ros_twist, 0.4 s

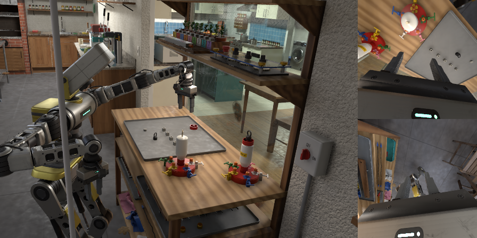R 297 -362 102, 0 0 -100, -50 -87 0, 37. L 571 162 308, 6 3 -100, -79 62 -3, 70. Base. Camera 736 -1314 796, -12 93 -35, 99 15 5

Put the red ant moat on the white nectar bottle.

right_twist: {linear: {x: 0.000, y: 0.000, z: 0.000}, angular: {x: 0.00, y: 0.00, z: 0.00}}
right_gripper: {position: 0.037}
left_twist: {linear: {x: 0.002, y: 0.275, z: -0.035}, angular: {x: -0.04, y: -0.27, z: 1.36}}
left_gripper: {position: 0.070}
cmd_vel: {linear: {x: 0.000, y: 0.000}, angular: {z: 0.000}}
